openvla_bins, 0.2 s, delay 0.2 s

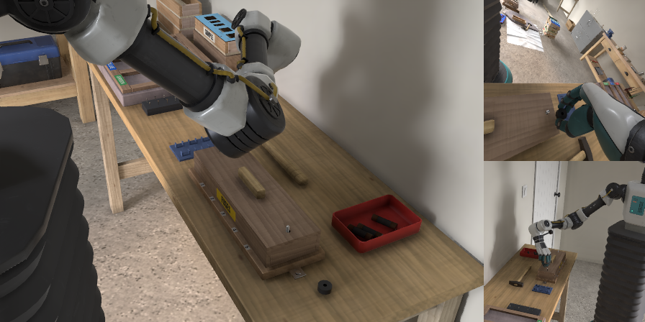R -37 -73 1180, -2 83 56, -96 -16 22, 18, tips 16 30 124, 24 63 126, 6 63 125, -10 42 58, -21 41 53. Base. Camera 1504, 1 -83 -55

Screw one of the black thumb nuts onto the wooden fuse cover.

127 130 124 130 105 111 11 127 128 128 128 128 128 128 128 128 128 127 129 129 127 129 128 128 128
